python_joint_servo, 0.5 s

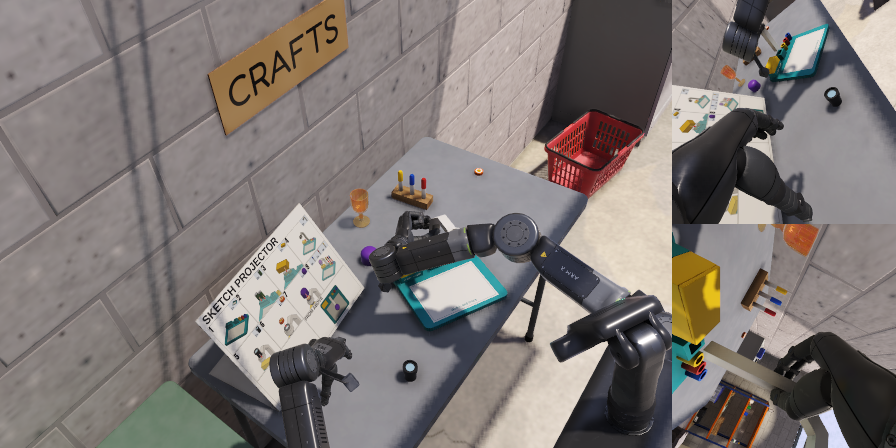R joints 109 14 -125 57 48 -109 35, 626 -352 167, -46 -85 -25, 88 -47 0, 12, tips 15 33 124, 23 60 125, 6 60 125, -10 42 56, -22 42 51. L joints 95 39 -67 82 104 -79 -32, 563 139 173, 0 0 -100, -26 97 0, 96, tips 15 12 123, 21 -106 124, 4 -106 125, -13 -107 122, -28 -104 102. Torso joints 189. Base. Camera 74 576 1277, 49 -51 -70, -78 -62 -10
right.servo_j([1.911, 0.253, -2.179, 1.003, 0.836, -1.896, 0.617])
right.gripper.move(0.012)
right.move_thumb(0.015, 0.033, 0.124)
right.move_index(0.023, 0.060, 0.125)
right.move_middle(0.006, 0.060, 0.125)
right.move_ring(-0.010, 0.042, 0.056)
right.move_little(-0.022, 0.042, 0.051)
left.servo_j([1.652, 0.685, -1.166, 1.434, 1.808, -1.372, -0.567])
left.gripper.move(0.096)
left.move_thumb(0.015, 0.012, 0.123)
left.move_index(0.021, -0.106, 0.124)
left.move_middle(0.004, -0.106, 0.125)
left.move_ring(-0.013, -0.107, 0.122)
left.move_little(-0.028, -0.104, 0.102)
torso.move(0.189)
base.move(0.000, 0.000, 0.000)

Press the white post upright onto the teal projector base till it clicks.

right.servo_j([1.907, 0.253, -2.177, 1.002, 0.835, -1.893, 0.619])
right.gripper.move(0.000)
right.move_thumb(0.019, 0.061, 0.112)
right.move_index(0.021, 0.044, 0.118)
right.move_middle(0.006, 0.046, 0.119)
right.move_ring(-0.010, 0.043, 0.056)
right.move_little(-0.021, 0.040, 0.053)
left.servo_j([1.651, 0.684, -1.166, 1.433, 1.808, -1.372, -0.568])
